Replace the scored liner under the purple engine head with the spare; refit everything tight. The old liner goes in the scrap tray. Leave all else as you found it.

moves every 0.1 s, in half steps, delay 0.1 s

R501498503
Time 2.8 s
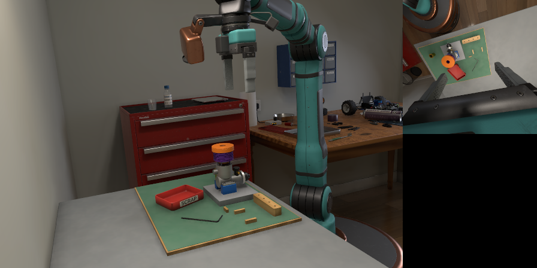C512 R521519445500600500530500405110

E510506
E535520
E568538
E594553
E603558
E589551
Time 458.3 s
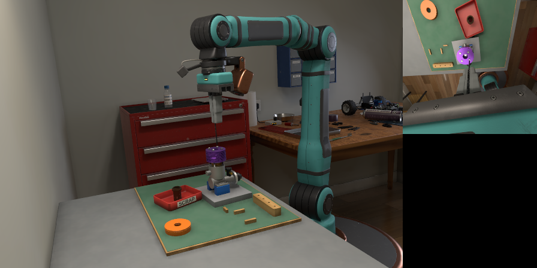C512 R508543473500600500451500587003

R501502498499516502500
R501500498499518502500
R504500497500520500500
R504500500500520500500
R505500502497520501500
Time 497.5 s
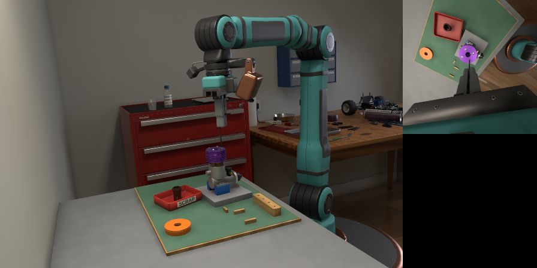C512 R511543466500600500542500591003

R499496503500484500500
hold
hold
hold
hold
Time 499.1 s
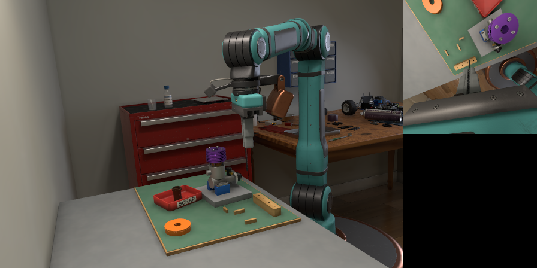C512 R528558446500600500476500597003

R561566435498440499500
R548550451500454500500
R532530472
R517514487500486500500
hold
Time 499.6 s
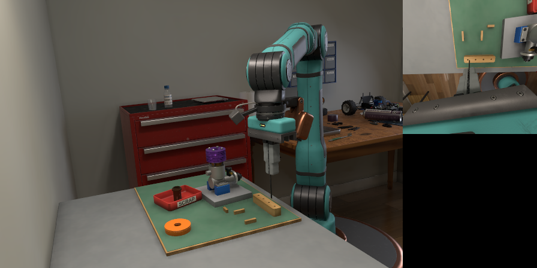C512 R538569435500600500445500584003

hold
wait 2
R501502503
R501506503
R501512503
R501514503
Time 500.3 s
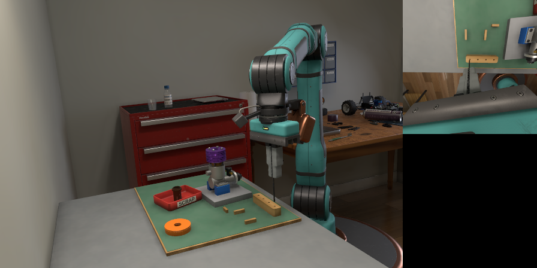C512 R538570435500600500444500583003

R502514501
R502514501
R502514501
R501514503
R502516504
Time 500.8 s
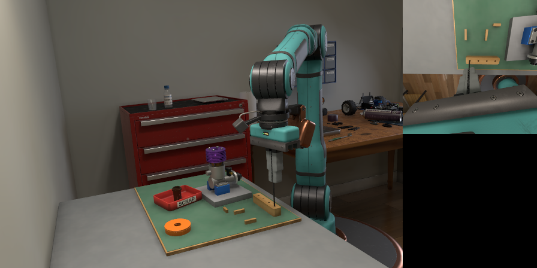C512 R538573435500600500444500583003

R501498503
hold
hold
hold
hold
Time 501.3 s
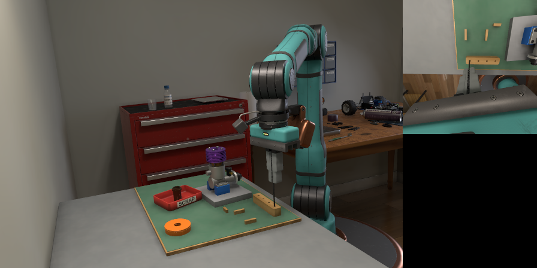C512 R538573435500600500444500583003

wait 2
R499500502
hold
R502500501
hold
R503500502
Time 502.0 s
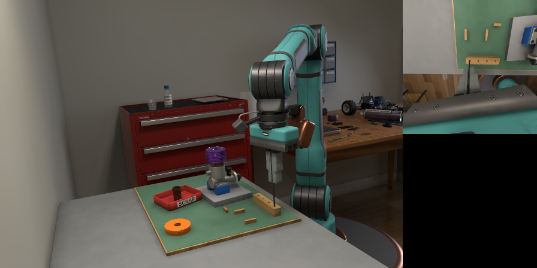C512 R538573435500600500444500583003

hold
R504500505
hold
R501500506
hold
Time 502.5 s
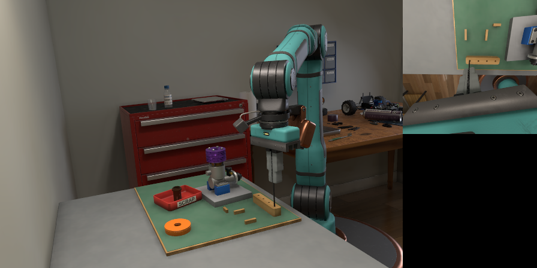C512 R539573435499600499444500583003

R499500504
hold
R501500503
hold
R502500501
hold
